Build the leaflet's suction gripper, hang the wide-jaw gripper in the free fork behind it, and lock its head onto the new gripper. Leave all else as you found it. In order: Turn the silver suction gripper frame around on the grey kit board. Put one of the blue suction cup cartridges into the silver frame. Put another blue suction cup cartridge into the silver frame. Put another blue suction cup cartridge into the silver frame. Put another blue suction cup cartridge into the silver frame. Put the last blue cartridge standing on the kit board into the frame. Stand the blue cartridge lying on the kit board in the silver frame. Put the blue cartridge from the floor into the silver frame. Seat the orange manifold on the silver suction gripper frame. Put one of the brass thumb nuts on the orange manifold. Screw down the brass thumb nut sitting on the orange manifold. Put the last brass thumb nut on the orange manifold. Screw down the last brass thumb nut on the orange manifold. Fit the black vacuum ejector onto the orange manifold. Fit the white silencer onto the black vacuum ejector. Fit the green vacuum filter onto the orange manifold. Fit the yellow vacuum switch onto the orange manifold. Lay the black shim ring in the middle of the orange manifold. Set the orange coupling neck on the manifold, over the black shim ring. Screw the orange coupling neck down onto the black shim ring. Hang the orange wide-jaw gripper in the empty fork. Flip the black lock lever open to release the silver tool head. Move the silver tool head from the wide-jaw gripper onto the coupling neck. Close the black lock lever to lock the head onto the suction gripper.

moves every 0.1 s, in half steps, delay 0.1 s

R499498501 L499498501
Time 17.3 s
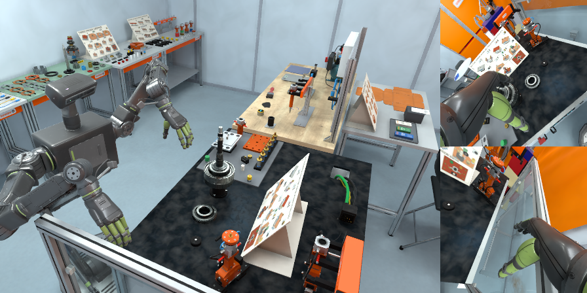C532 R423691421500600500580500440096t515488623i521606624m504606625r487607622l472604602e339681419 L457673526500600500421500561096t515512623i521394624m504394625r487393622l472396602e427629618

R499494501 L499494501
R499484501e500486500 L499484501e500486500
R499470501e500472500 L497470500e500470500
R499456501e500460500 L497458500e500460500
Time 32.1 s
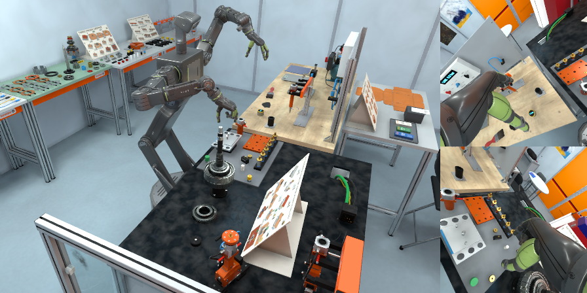C532 R514683596500600500600500504041t515508624i515585625m506544574r490540566l479539560e418649576 L558639716500600501408500540096t515512623i521394624m504394625r487393622l472396602e507595799

R482578559500538500500t500509500i500491500m500500499r500500499l501500500e503504500
R485586548500538500500t500496500i500505500m500500501r500500501
R487588535500538500500i499513501
R488592525500536500500
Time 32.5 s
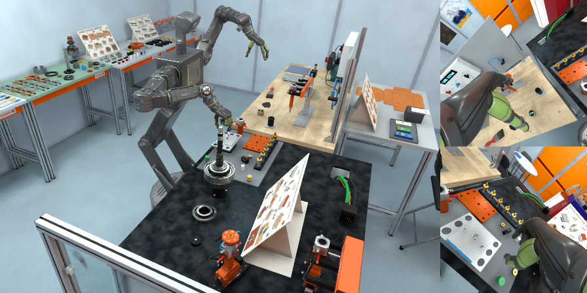C532 R511698607500600500598500479025t515519624i516575625m506544573r490540565l479539559e418650576 L558639717500600501408500540096t515512623i521394624m504394625r487393622l472396602e507595799

R494576514499528499500
R497556506499518499500
R497532503500510500500
R499512501
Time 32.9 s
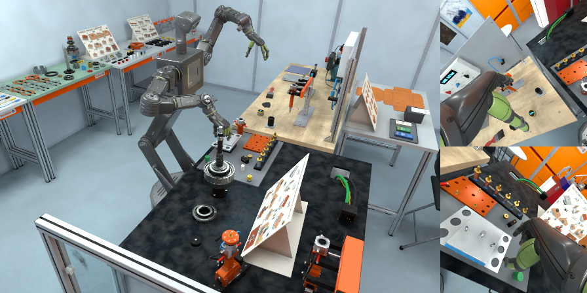C532 R510716610500600500591500459037t515511624i515583625m506544574r490540566l479539560e425655575 L558639716500600501408500540096t515512623i521394624m504394625r487393622l472396602e507595798

R499500501
R499498501
hold
hold
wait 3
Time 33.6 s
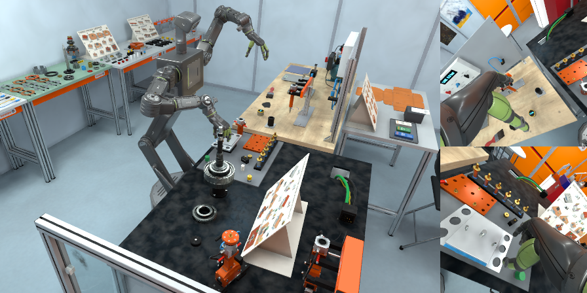C532 R510717610500600500591500458037t515511624i515583625m506544574r490540566l479539560e426655575 L558639717500600501408500540096t515512623i521394624m504394625r487393622l472396602e507595799

R499498499
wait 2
R499500501
R499514504499500499500
R499530504
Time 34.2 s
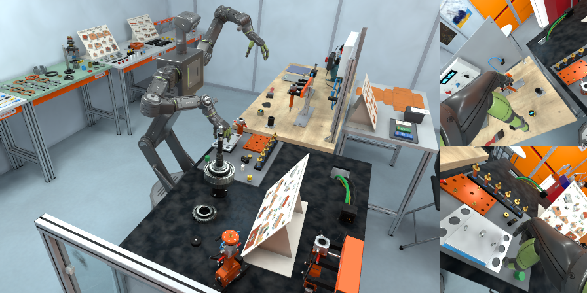C532 R510717610500600500591500458037t515511624i515583625m506544574r490540566l479539560e425655575 L558639717500600501408500540096t515512623i521394624m504394625r487393622l472396602e507595799

R497542503497498500500
R497544503
R497536503e510506499
R497524503
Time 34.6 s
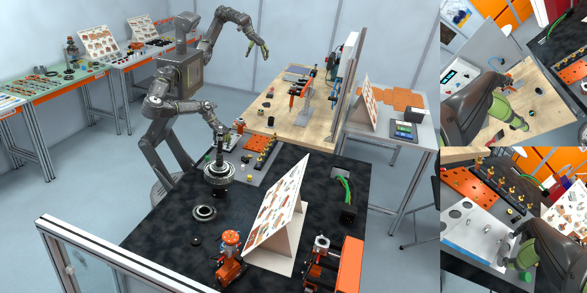C532 R510726610500600499591499459037t515511624i515583625m506544574r490540566l479539560e427658575 L558639716500600501408500540096t515512623i521394624m504394625r487393622l472396602e507595799

R499516501
R497514500
hold
hold
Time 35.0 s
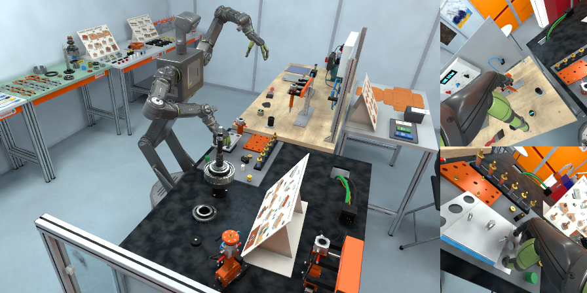C532 R510731610500600499591499459037t515511624i515583625m506544574r490540566l479539560e429659575 L558639717500600501408500540096t515512623i521394624m504394625r487393622l472396602e507595799

R499498501
Rt500506500i500495500
hold
Ri500495500
Rt500499500i500495500
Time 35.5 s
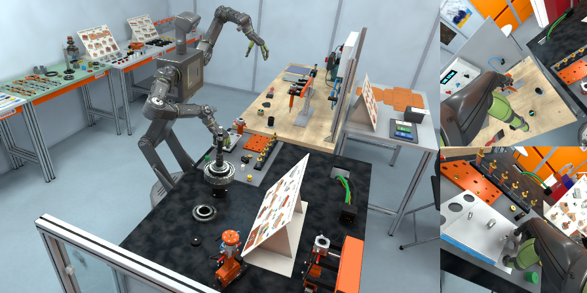C532 R509731610500600499591499459033t515513624i515580625m506544574r490540566l479539560e429659575 L558639717500600501408500540096t515512623i521394624m504394625r487393622l472396602e507595799

Rt500503500i500496500
Rt500508499i501492499m500500498r500500498l500500498
Rt500513499i501489499m500500497r500500497
Rm500500497l500500497
Rt501513498i501488498m500500497r500500497
Rm500500497r500500497l501500498
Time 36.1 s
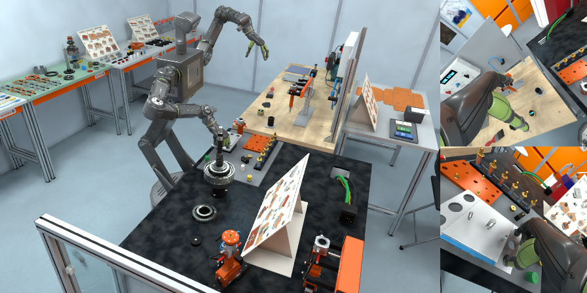C532 R509731610500600499591499459029t515516624i515577626m506544571r490540563l479540557e429660575 L558639716500600501408500540096t515512623i521394624m504394625r487393622l472396602e507595799

Rm500500497r500500497l501501498
hold
Rm500500497r500500497l500500498
R501496501499496499500
R504496499499486499500m500500497r500501497l500500498
